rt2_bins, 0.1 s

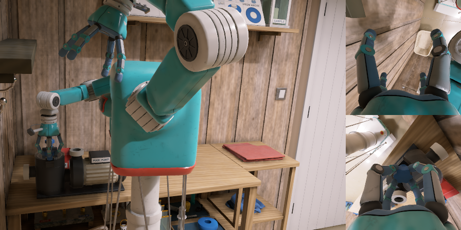R 357 -280 211, -1 0 -100, 10 -100 0, 29, tips 0 -22 122, 22 0 122, 0 21 122, -22 0 122. L 176 329 633, 40 14 -91, -43 -84 -32, 126, tips 0 73 123, 73 0 123, 0 -73 123, -73 0 123. Base. Camera 147 1075 709, -20 -95 -23, -98 19 6

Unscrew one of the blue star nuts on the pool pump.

0 128 128 128 128 128 150 226 128 127 129 130 128 130 128 130 130 126 128 130 128 128 128 128 128 128 0 128 128 128 128 128 128 128 128 128 128 128 128 128 128 128
